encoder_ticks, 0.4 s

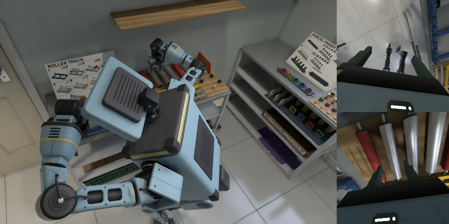R joints 137 113 -93 99 -94 101 38, 266 -674 864, 0 0 -100, -80 -60 0, 56. L joints 154 34 -85 108 -58 102 -101, 413 129 1066, 0 0 -100, 0 -100 0, 110. Torso joints 309. Base. Camera 10 586 1880, 7 -66 -75, -98 -18 7
3612,3335,994,3174,981,3196,2485,56,3805,2439,1078,3281,1388,3208,894,110,309,0,0,2048

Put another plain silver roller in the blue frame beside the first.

3610,3337,990,3172,979,3189,2481,56,3805,2439,1077,3281,1388,3208,894,110,308,0,0,2048
